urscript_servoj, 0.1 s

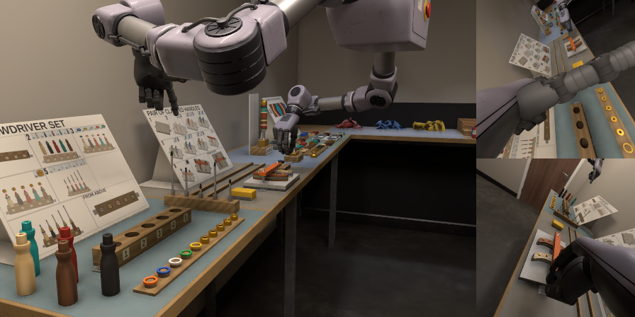R joints 4 42 76 -102 86 84, 396 -368 953, 0 -1 -100, 12 99 -1, 22, tips 15 26 124, 22 63 126, 5 64 125, -12 42 56, -28 39 51. L joints 7 56 108 -102 87 138, 390 329 1122, -9 15 -98, -49 85 17, 76, tips 122 -1 32, 30 -143 97, 5 -40 64, -11 -38 59, -27 -36 55. Torso joints 763. Base. Camera -233 1029 1196, 51 -84 -18, -86 -52 0
servoj([0.0712, 0.7253, 1.3218, -1.7735, 1.5026, 1.4637]) # right
rq_move(195) # right
set_thumb([0.015, 0.026, 0.124]) # right
set_index([0.022, 0.063, 0.126]) # right
set_middle([0.005, 0.064, 0.125]) # right
set_ring([-0.012, 0.042, 0.056]) # right
set_little([-0.028, 0.039, 0.051]) # right
servoj([0.1294, 0.9740, 1.8843, -1.7823, 1.5255, 2.4065]) # left
rq_move(53) # left
set_thumb([0.122, -0.001, 0.032]) # left
set_index([0.030, -0.143, 0.097]) # left
set_middle([0.005, -0.040, 0.064]) # left
set_ring([-0.011, -0.038, 0.059]) # left
set_little([-0.027, -0.036, 0.055]) # left
set_torso([0.763])
set_base([0.000, 0.000, 0.0000])

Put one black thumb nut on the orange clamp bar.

servoj([0.1035, 0.6138, 1.3946, -1.8878, 1.5921, 1.4783]) # right
rq_move(234) # right
set_thumb([0.017, 0.044, 0.119]) # right
set_index([0.021, 0.054, 0.123]) # right
set_middle([0.005, 0.056, 0.122]) # right
set_ring([-0.012, 0.043, 0.055]) # right
set_little([-0.027, 0.040, 0.051]) # right
servoj([0.1290, 0.9757, 1.8833, -1.7801, 1.5236, 2.4055]) # left
set_index([0.031, -0.143, 0.097]) # left
set_ring([-0.011, -0.037, 0.059]) # left
set_little([-0.027, -0.035, 0.055]) # left
